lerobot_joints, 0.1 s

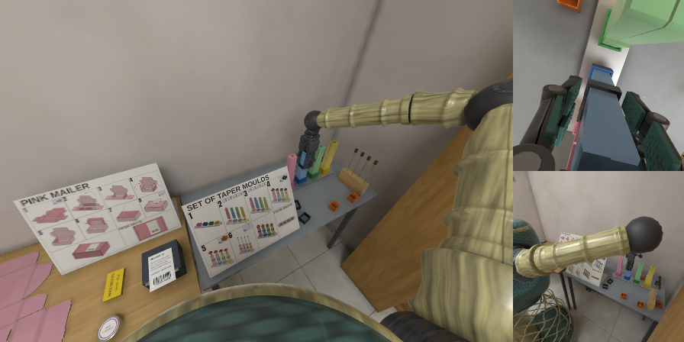R joints 120 47 42 94 -70 -65 105, 791 -366 152, 0 0 -100, -94 -33 0, 49. Torso joints 606. Base. Camera 134 -13 721, 73 -11 -67, -15 -99 0
{"j1.pos": 120.2, "j2.pos": 46.7, "j3.pos": 41.6, "j4.pos": 94.3, "j5.pos": -69.9, "j6.pos": -64.8, "j7.pos": 105.3, "grip.pos": 44, "t1.pos": 605.8, "forward.pos": 0.0, "left.pos": 0.0, "turn_left.pos": 0.0}

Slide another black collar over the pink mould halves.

{"j1.pos": 122.9, "j2.pos": 47.1, "j3.pos": 42.8, "j4.pos": 94.2, "j5.pos": -68.5, "j6.pos": -68.2, "j7.pos": 104.7, "grip.pos": 46, "t1.pos": 605.8, "forward.pos": 0.0, "left.pos": 0.0, "turn_left.pos": 0.0}
